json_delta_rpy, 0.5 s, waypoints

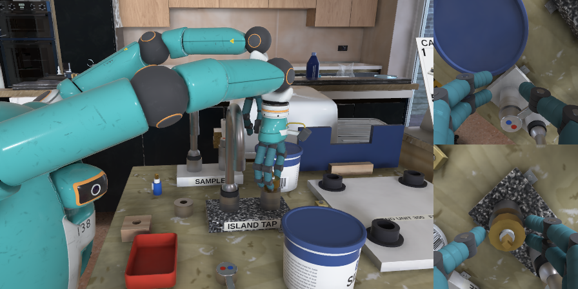R 562 12 1089, 0 0 -100, -64 -77 0, 43, tips 0 -31 146, 12 29 147, -12 30 147. L 564 210 1157, 0 0 -100, -72 -69 0, 29, tips 0 23 146, 12 -23 147, -12 -23 147. Base. Camera 357 -698 1395, 10 95 -30, 99 -11 0

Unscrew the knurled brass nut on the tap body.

{"right": {"position": {"x": -0.1, "y": -1.5, "z": 0.0}, "rotation": {"roll": -0.2, "pitch": -0.2, "yaw": -59.2}, "thumb": {"thumb_x": 0.0, "thumb_y": 0.7, "thumb_z": 0.1}, "index": {"index_x": 0.0, "index_y": 0.7, "index_z": 0.1}, "middle": {"middle_x": 0.0, "middle_y": -0.6, "middle_z": 0.1}}, "left": {"position": {"x": -0.2, "y": 0.2, "z": 0.2}, "grip": 0.24, "thumb": {"thumb_x": 0.0, "thumb_y": 0.3, "thumb_z": 0.1}, "index": {"index_x": 0.0, "index_y": -0.3, "index_z": 0.2}, "middle": {"middle_x": 0.0, "middle_y": -0.3, "middle_z": 0.2}}, "base": {"forward": 0.1, "left": 0.0, "turn_left": 0.0}}
